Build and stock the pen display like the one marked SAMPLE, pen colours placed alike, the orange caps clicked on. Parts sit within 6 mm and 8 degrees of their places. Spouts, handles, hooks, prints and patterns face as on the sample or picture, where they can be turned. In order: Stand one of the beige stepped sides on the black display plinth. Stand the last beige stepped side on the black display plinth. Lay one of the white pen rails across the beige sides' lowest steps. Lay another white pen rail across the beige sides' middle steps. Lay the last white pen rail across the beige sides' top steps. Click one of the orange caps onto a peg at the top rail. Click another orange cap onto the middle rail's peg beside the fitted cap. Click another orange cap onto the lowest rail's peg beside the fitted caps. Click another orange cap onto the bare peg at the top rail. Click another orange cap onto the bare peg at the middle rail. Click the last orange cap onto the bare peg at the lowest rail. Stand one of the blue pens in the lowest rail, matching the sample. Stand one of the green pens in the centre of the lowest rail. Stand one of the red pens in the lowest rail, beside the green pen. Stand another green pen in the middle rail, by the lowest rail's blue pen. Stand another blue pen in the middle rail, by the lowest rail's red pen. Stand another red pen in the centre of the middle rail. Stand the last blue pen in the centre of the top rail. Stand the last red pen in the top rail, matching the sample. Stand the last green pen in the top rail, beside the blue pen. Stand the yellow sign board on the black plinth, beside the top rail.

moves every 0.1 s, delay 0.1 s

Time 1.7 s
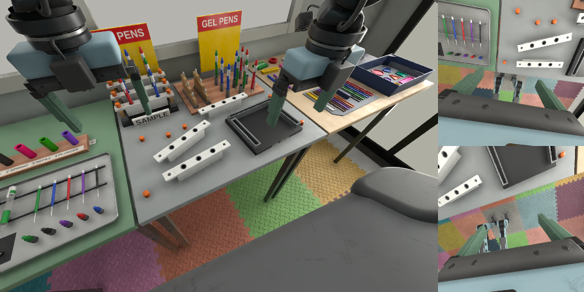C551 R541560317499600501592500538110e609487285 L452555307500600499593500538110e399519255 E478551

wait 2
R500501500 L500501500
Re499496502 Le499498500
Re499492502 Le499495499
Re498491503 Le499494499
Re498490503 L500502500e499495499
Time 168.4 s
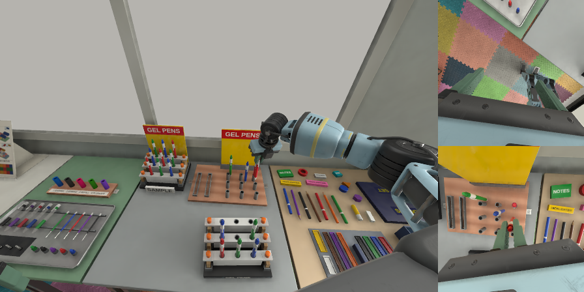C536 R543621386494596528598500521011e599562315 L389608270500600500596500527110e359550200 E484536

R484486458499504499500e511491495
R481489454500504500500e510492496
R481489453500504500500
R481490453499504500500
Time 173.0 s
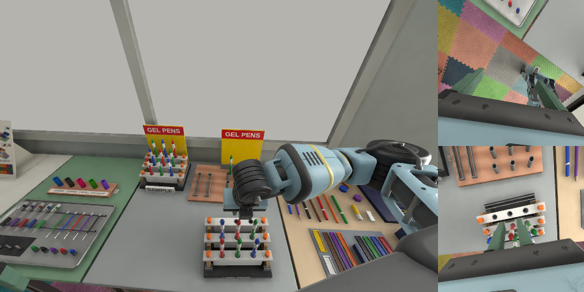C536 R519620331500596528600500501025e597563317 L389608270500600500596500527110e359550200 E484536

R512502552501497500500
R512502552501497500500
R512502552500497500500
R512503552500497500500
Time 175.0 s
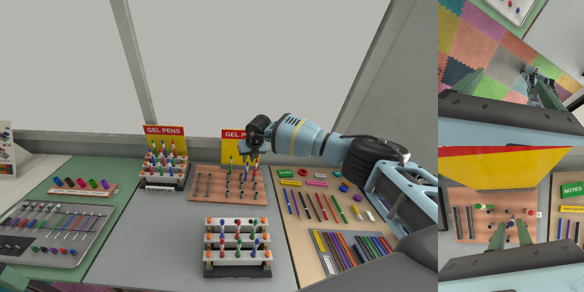C536 R534628393497596528599500511025e586564320 L389608270500600500596500527110e359550200 E484536

R500520500500501500500
R500513500
R500506500
hold
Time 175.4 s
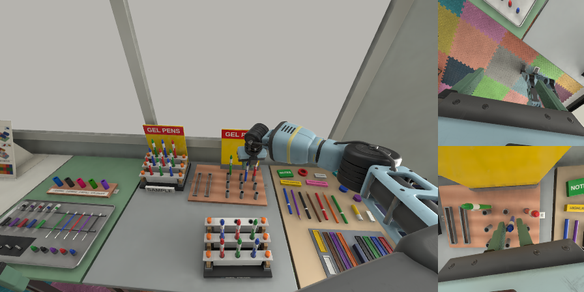C536 R534635393497596528599500510025e585568320 L389608270500600500596500527110e359550200 E484536

hold
R500500500500500500484
hold
hold
hold
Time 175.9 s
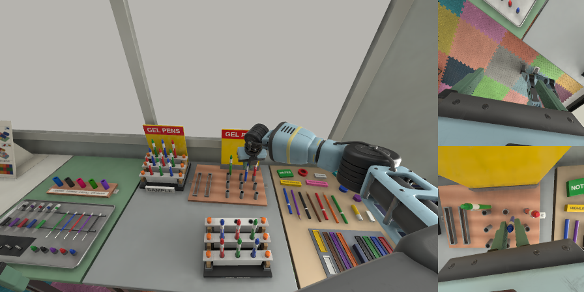C536 R534635393497596528599500510011e585568320 L389608270500600500596500527110e359550200 E484536

hold
R500500500500500500497
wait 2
R500493500
R500484500
R500473500
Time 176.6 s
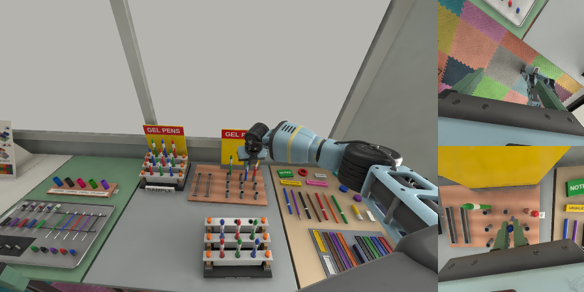C536 R534632393497596528599500510011e585566320 L389608270500600500596500527110e359550200 E484536

R499468497
R497471488
R494479475500501500500
R490485463499502500500e517490495
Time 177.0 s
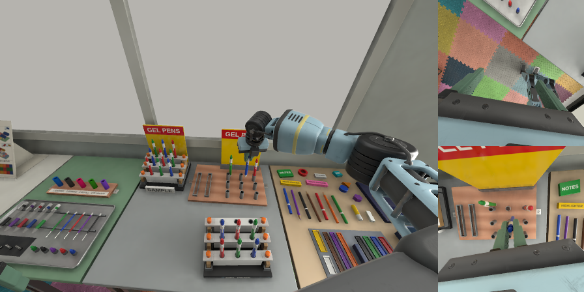C536 R532621389497596528599500510011e588562320 L389608270500600500596500527110e359550200 E484536

R487489453499502500500
R486492449499502500500
R486494448499503500500
R485494449499503500500
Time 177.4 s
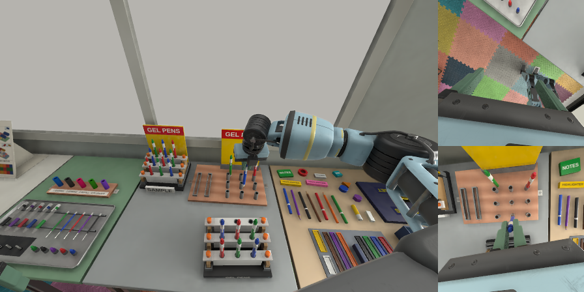C536 R527616368498596528600500507011e596559318 L389608271500600500596500527110e359550200 E484536

R485494449499503500500
R486494448498503500500
R486494449
R487495454499502500500
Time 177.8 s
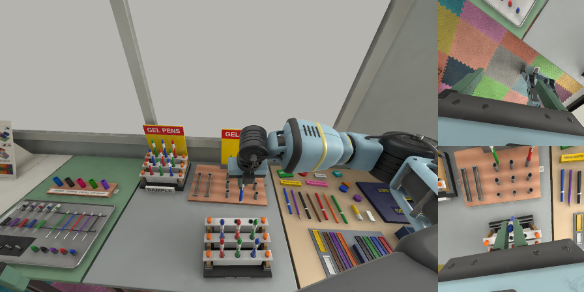C536 R520613343499596527600500502011e597559317 L389608271500600500596500527110e359550200 E484536

R488495461499502500500
R492497473
R496498484499501500500
R498500493
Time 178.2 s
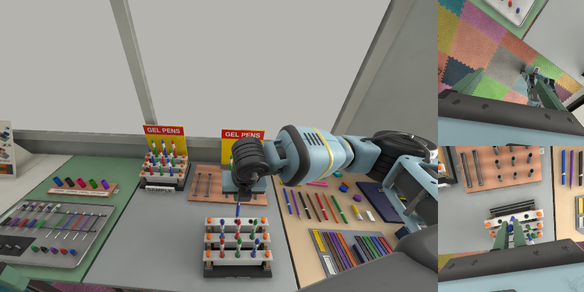C536 R516611331500596527600500500011e594559318 L389608271500600500596500527110e359550200 E484536

R499500498
hold
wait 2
R500506500e499499501
R500512500
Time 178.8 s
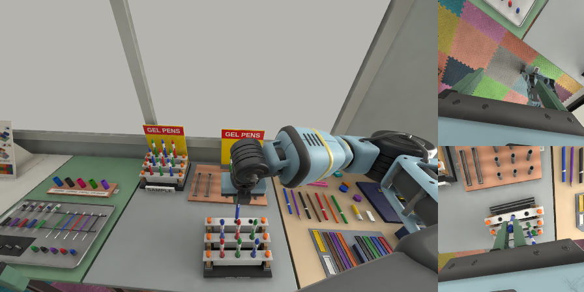C536 R516611330500596526600500500011e593559319 L389608271500600500596500527110e359550200 E484536

R499514500
R500514500
R500515500
R500515500
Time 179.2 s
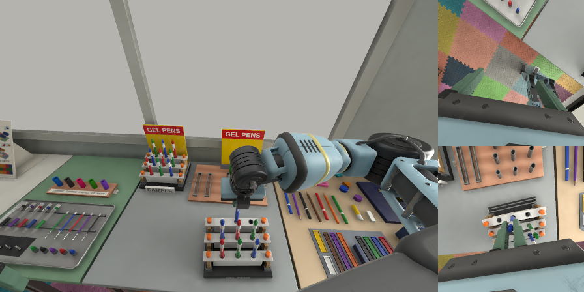C536 R516616330500596526600500500011e593561318 L389607270500600500596500527110e359550199 E484536

R500512500
R500509500
R500505500
hold
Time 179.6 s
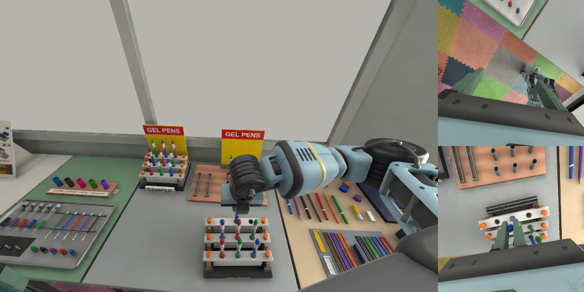C536 R516622330500596526600500500011e593563318 L389607270500600500596500527110e359550199 E484536

R500501500
hold
hold
R500501500499500500511
hold
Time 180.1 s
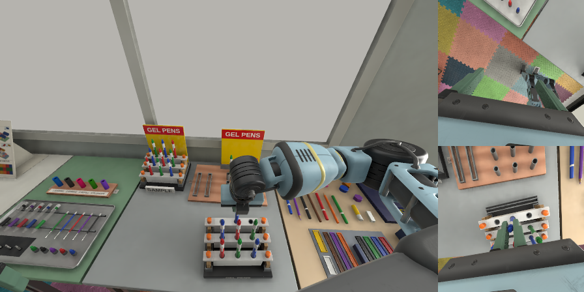C536 R516622330500597526600500500019e593564318 L389608270500600500596500527110e359550199 E484536

hold
hold
hold
hold
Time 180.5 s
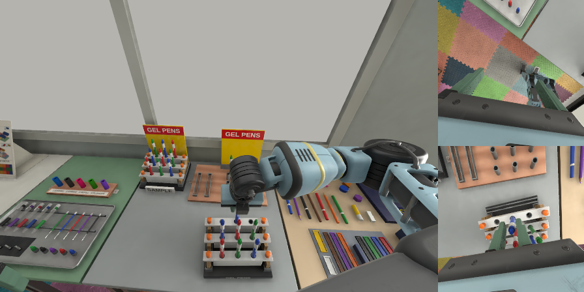C536 R516622330500597526600500500022e593564318 L389607270500600500596500527110e359550199 E484536

R500493500
R501485501500500499503
R503478508
R506477516500501500500
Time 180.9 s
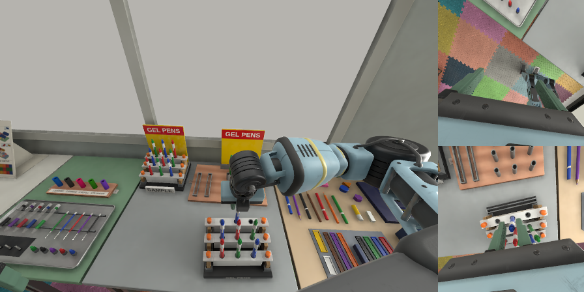C536 R516618330501597526600499500025e593562318 L389607270500600500596500527110e359550199 E484536

R513485529
R518496541501500500500
R520504547
R520507549501501500500
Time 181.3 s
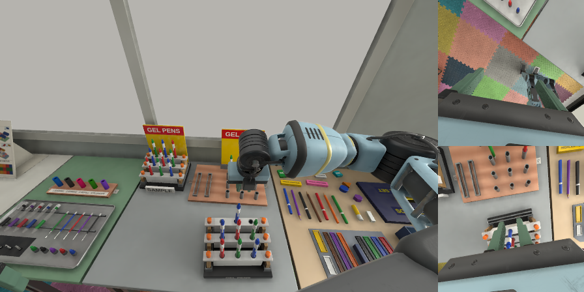C536 R523613347501596526600500499025e598558316 L389607270500600500596500527110e359550199 E484536

R521509549
R521509548
R521509549501500500500
R520509549
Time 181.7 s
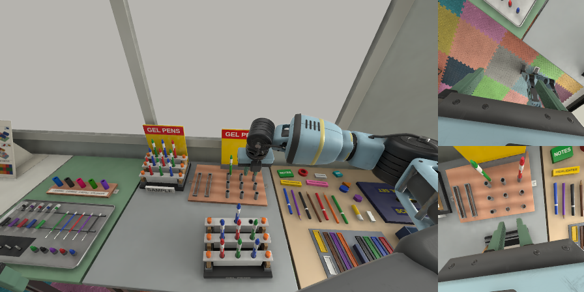C536 R533617369501596527600500498025e599559316 L389607270500600500596500527110e359550199 E484536

R520509549502501500500
R519508548
R518507544
R515507537
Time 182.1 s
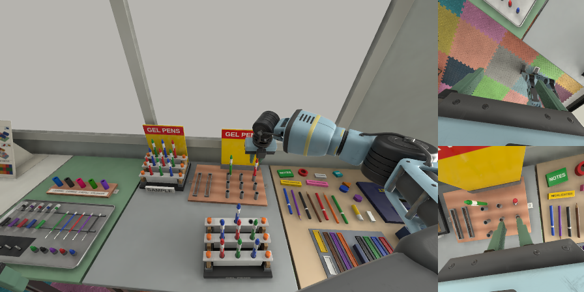C536 R542621390501596528600500497025e593561318 L389607270500600500596500527110e359550199 E484536

R510505526
R505503515501500500500
R502501506
hold
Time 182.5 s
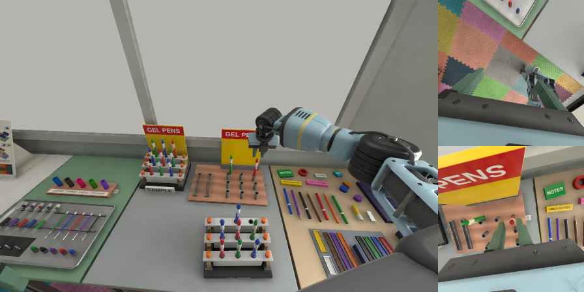C536 R545622398501596528600500497025e589562319 L389607270500600500596500527110e359550199 E484536

hold
hold
hold
R500509500500503500500
R499517499500506500500
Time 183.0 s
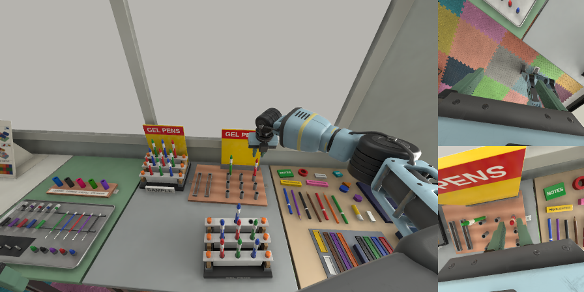C536 R545623398501596529600500496025e589562320 L389607270500600500596500527110e359550199 E484536

R499524499500505500500
R500524500
R500520500
R500512500
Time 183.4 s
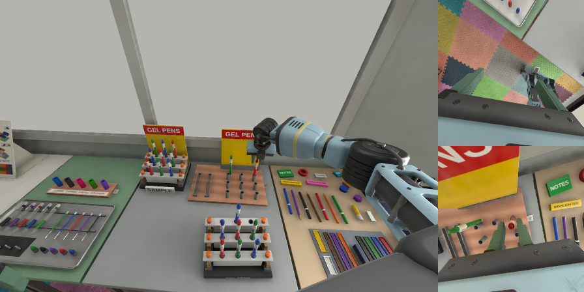C536 R545634397503596528600500491025e586567319 L389607270500600500596500527110e359550199 E484536

R500506500
R500502500
hold
R500500500500500500484
hold
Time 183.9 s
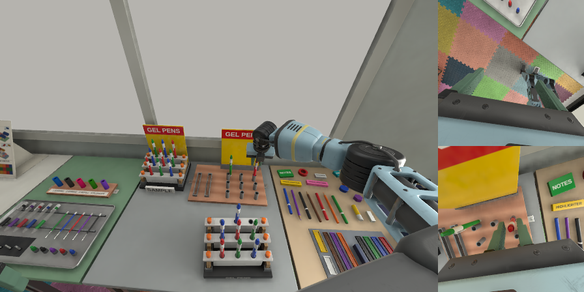C536 R545635398503596528600500491025e586567319 L389607270500600500596500527110e359550199 E484536

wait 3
R500500500500500500497
hold
hold
R500493500
R500486500
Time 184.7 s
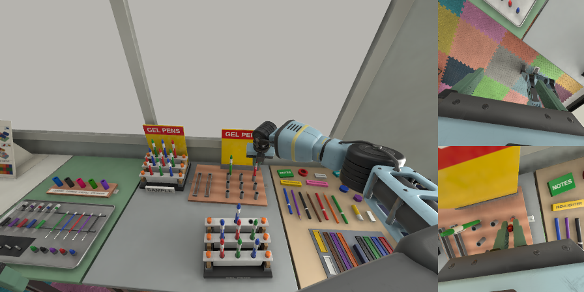C536 R545635397503596528600500491011e586567319 L389607270500600500596500527110e359550199 E484536

R500476500
R500470498
R498471491
R496478481
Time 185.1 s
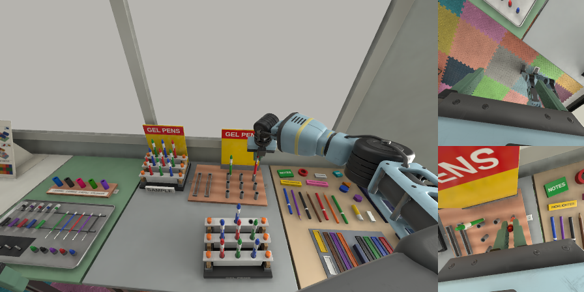C536 R545624397503596529600500491011e590562319 L389607270500600500596500527110e359550199 E484536

R492484469500499500500e520489493
R490489458500498500500
R489492453499498500500
R488495451499498500500
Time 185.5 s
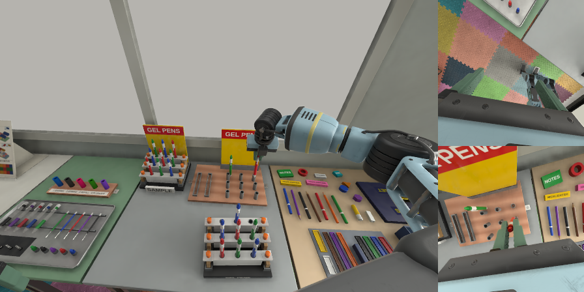C536 R542618385502596529600500493011e597559317 L389608271500600500596500527110e359550200 E484536

R487495451499498500500
R488495451499498500500
R488495451499498500500
R488495451499498500500
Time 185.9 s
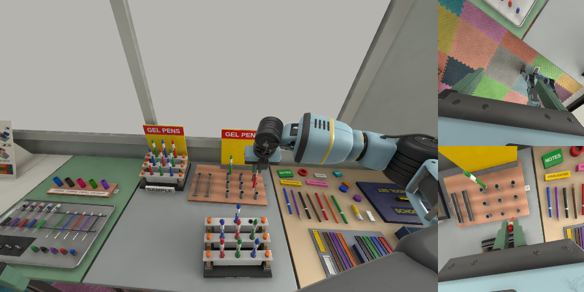C536 R536615363502596529600500496011e605558313 L389608271500600500596500527110e359550200 E484536

R488495451499498500500
R488495452499498500500
R489495458500498500500
R491496465e497497502
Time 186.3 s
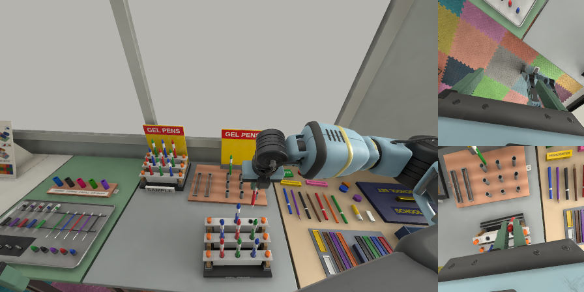C536 R531612340501596529600500499011e606558312 L389608271500600500596500527110e359550200 E484536

R494498476499499500500e497496503
R496499486
R498500494
hold
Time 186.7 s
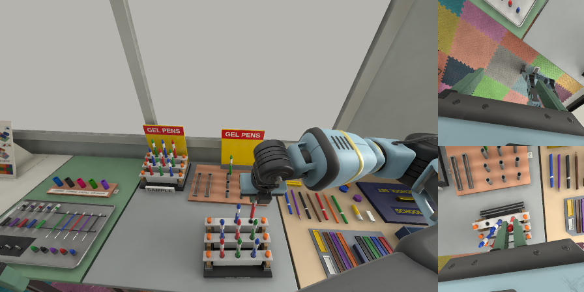C536 R528611330500596529600500500011e605557313 L389608270500600500596500527110e359550199 E484536

hold
hold
R500500500
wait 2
R500506500
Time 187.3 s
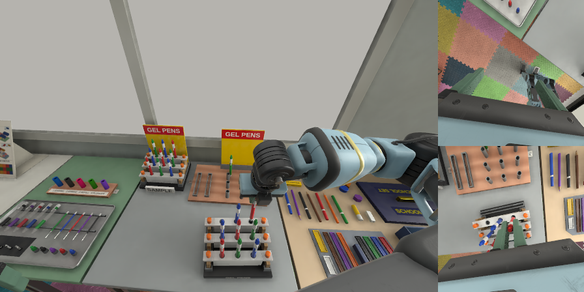C536 R528611330500596528600500500011e605557313 L389608270500600500596500527110e359550200 E484536

R500512501500501501500
R500514501
R500514500
R500515500
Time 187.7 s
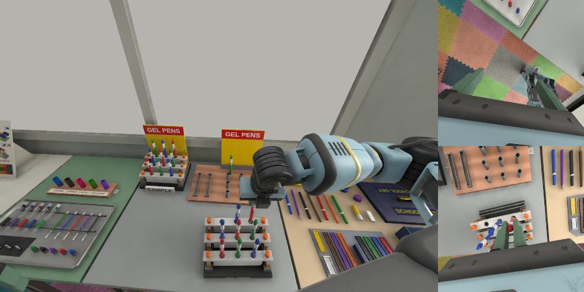C536 R528617330500596528600500499011e605560312 L389608270500600500596500527110e359550199 E484536

R500515500
R500512500
R500509500
R500505500
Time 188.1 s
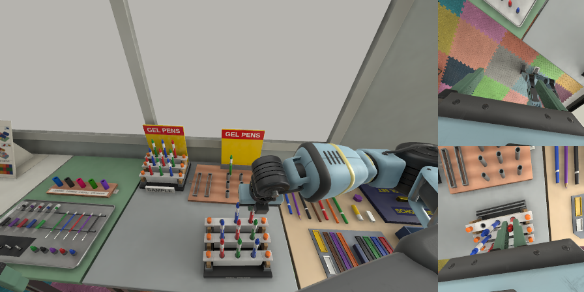C536 R528622330500596529600500499011e605562312 L389608270500600500596500527110e359550199 E484536

hold
hold
R500500500500500500511
hold
hold
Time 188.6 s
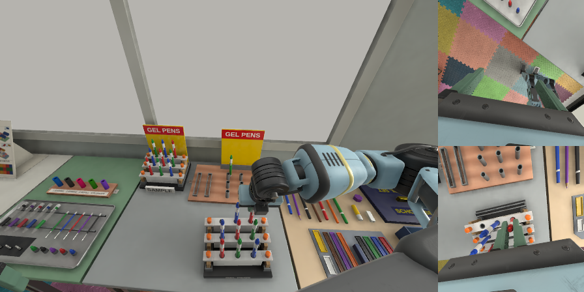C536 R528622330500596529600500499022e605562312 L389608270500600500596500527110e359550200 E484536

hold
hold
hold
hold
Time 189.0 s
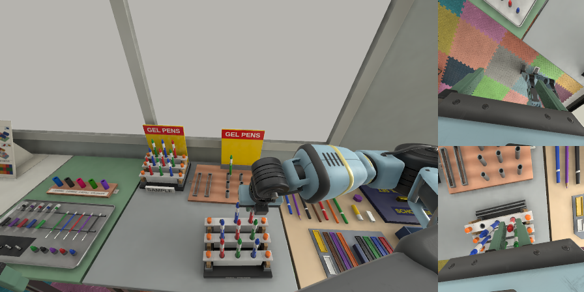C536 R528622330500596529600500499022e605562312 L389608270500600500596500527110e359550200 E484536

hold
hold
hold
hold
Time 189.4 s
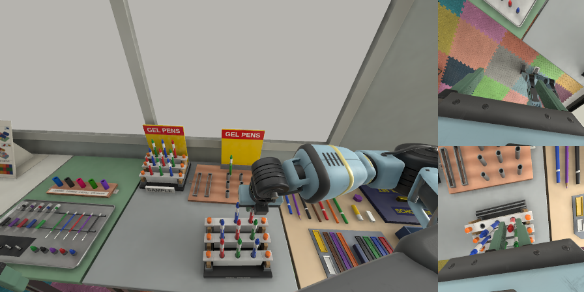C536 R528622330500596529600500499022e605562312 L389608270500600500596500527110e359550200 E484536

hold
R500493500
R500486501500500500503
R498484509501500500500
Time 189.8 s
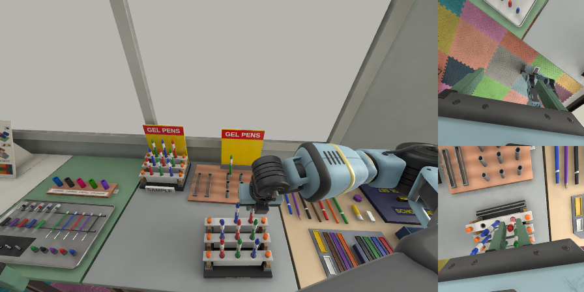C536 R528620330500596529600500499022e605562312 L389608270500600500596500527110e359550199 E484536

R497486520502500500500
R494493534503500500500
R492499546504499500500
R491503552505499500500
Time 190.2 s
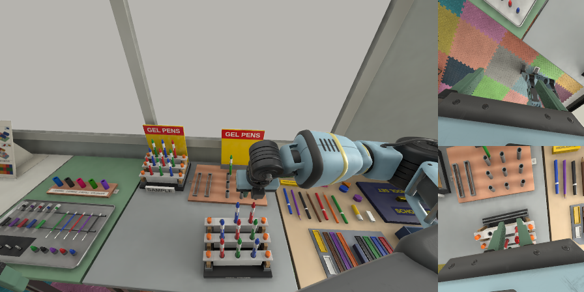C536 R526616342500595532600500500025e604559313 L389608270500600500596500527110e359550200 E484536

R491505554506499500500
R490506553506499500500
R490506553506499500500e479500509
R491506554506499500500
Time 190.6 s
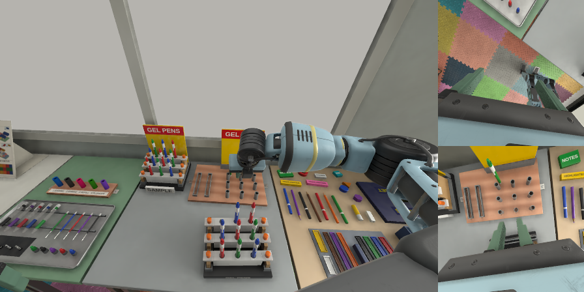C536 R522618368499592540600500501025e594560318 L389608270500600500596500527110e359550200 E484536

R491506554506499500500
R491507553506499500500
R490506553506499500500
R491505548505499500500
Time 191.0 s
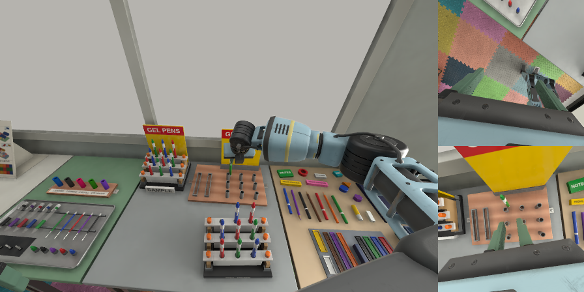C536 R518621392499588547600500502025e581562322 L389608270500600500596500527110e359550200 E484536

R493504540505499500500
R495503527
R497502515
R499501507
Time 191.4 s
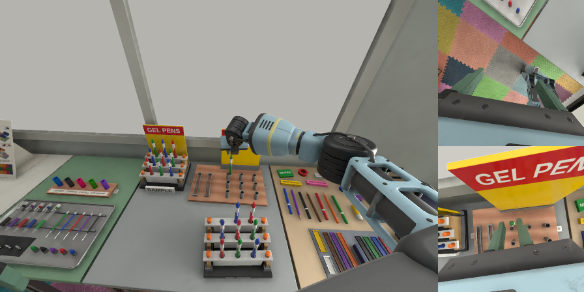C536 R516622404499586550600499503025e572563323 L389608270500600500596500527110e359550200 E484536

hold
hold
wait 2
R499509501501502501500
R499518502501504501500
